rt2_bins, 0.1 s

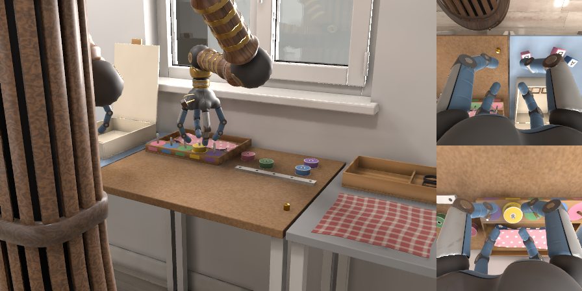R 648 23 85, 0 0 -100, 71 71 0, 75, tips 0 -47 179, 47 0 179, 0 48 179, -47 0 179. L 359 287 149, 0 0 -100, -71 70 0, 70, tips 0 45 179, 45 0 178, 0 -45 179, -45 0 179. Base. Camera -700 -824 560, 82 48 -30, 50 -87 0

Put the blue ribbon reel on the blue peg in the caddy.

0 131 111 131 128 128 128 156 128 128 128 128 128 128 128 128 128 128 128 128 128 128 128 128 128 128 164 128 128 128 128 128 128 128 128 128 128 128 128 128 128 128
